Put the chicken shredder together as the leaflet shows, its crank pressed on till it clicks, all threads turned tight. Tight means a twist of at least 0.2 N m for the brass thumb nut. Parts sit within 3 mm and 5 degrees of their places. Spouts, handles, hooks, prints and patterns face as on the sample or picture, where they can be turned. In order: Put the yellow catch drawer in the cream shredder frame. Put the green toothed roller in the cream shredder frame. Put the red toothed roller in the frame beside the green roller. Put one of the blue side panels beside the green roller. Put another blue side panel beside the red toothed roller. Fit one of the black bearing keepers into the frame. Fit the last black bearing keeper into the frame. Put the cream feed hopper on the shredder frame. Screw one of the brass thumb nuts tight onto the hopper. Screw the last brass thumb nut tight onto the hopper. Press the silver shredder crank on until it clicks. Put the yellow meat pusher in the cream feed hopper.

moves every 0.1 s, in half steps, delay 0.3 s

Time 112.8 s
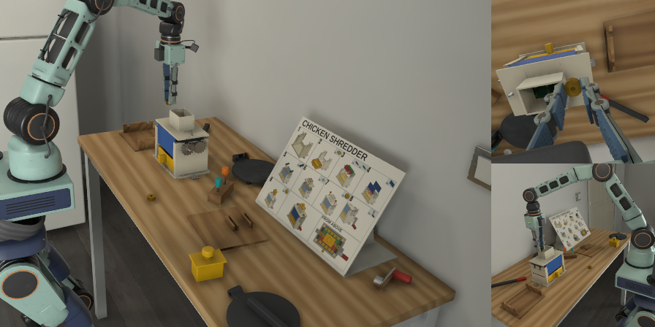C526 R445647686500600499439500579024e404558611

R500534500
R498516499
hold
hold
R500500500
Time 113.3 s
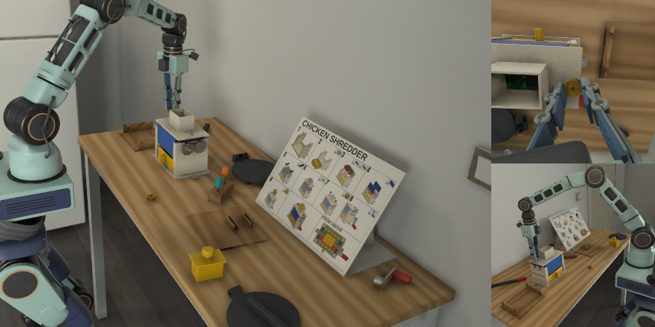C526 R445657692500600500426500567024e408563616

hold
R501502498
R501506498
R501508498
R500508500
R498510499
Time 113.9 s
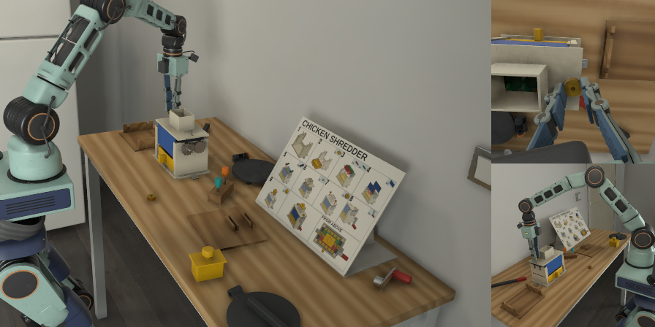C526 R446659691500600500426500567024e408563616

R498510499
R500508500
R500508500499500502500
R498510499
R498512499
